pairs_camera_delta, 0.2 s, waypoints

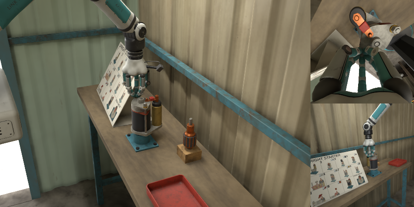R -76 -42 1304, 0 89 45, -95 14 -29, 8, tips 0 -14 146, 11 -3 147, 7 9 146, -7 9 147, -13 -4 147. Camera 757, 0 -89 -45

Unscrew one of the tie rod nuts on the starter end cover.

position x=+0 y=-2 z=-1 rotation rx=+0.6 ry=-17.3 rz=-8.9 grip=+1 thumb thumb_x=+0 thumb_y=-1 thumb_z=+0 index index_x=+1 index_y=+0 index_z=+0 middle middle_x=+0 middle_y=+0 middle_z=-1 ring ring_x=+0 ring_y=+1 ring_z=+0 little little_x=-1 little_y=+0 little_z=+0
